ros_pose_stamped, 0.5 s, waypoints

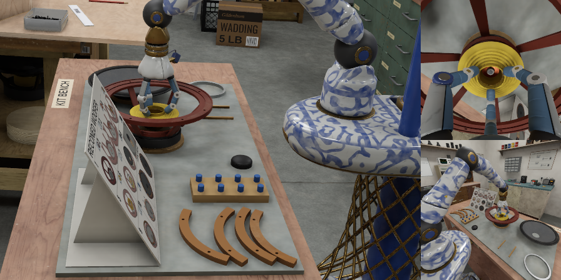R 577 -7 107, -1 0 -100, -38 92 0, 50, tips 0 -33 146, 28 18 146, -29 17 146. Base. Camera 660 1609 796, -13 -89 -43, -99 11 7
pose: {position: {x: 0.5770, y: -0.0065, z: 0.1072}, orientation: {x: 0.194, y: -0.981, z: 0.000, w: 0.004}}
gripper: {position: 0.0505}
thumb: {thumb_x: 0.0000, thumb_y: -0.0328, thumb_z: 0.1462}
index: {index_x: 0.0277, index_y: 0.0178, index_z: 0.1460}
middle: {middle_x: -0.0294, middle_y: 0.0169, middle_z: 0.1461}
base: {forward: 0.0000, left: 0.0000, turn_left: 0.000}

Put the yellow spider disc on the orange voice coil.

pose: {position: {x: 0.5773, y: -0.0064, z: 0.0921}, orientation: {x: 0.194, y: -0.981, z: 0.000, w: 0.005}}
gripper: {position: 0.0357}
thumb: {thumb_x: 0.0000, thumb_y: -0.0277, thumb_z: 0.1450}
index: {index_x: 0.0207, index_y: 0.0134, index_z: 0.1441}
middle: {middle_x: -0.0222, middle_y: 0.0136, middle_z: 0.1447}
base: {forward: -0.0001, left: -0.0001, turn_left: 0.000}
